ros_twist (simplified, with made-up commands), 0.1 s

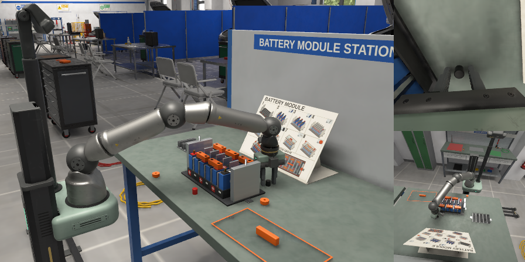R 650 -345 16, 0 0 -100, 96 -27 1, 36. Base. Camera -237 -1271 634, 50 81 -31, 85 -53 -2

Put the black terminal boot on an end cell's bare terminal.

twist: {linear: {x: -0.001, y: -0.001, z: -0.003}, angular: {x: 0.00, y: 0.00, z: 0.00}}
gripper: {position: 0.000}
cmd_vel: {linear: {x: 0.000, y: 0.000}, angular: {z: 0.00}}
